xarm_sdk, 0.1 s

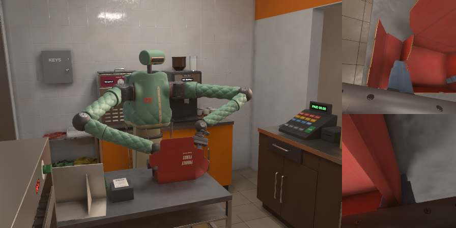R 610 -120 23, -40 2 -91, -5 -100 0, 9. L 650 176 129, 51 -31 -80, -13 -95 29, 0. Base. Camera 2336 -551 775, -93 30 -19, 31 95 -2
right.set_servo_cartesian([610.4, -120.2, 22.8, 180.0, 23.9, -2.9])
right.set_gripper_position(73)
left.set_servo_cartesian([650.2, 176.4, 129.2, 160.4, -31.6, 2.7])
left.set_gripper_position(0)
base.move(0.0, 0.0, 0.0)

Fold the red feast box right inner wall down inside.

right.set_servo_cartesian([607.1, -119.6, 19.3, 179.9, 26.1, -2.4])
right.set_gripper_position(60)
left.set_servo_cartesian([627.7, 219.8, 133.5, 155.9, -21.7, 1.7])
left.set_gripper_position(1)
base.move(-0.1, -0.1, 0.0)
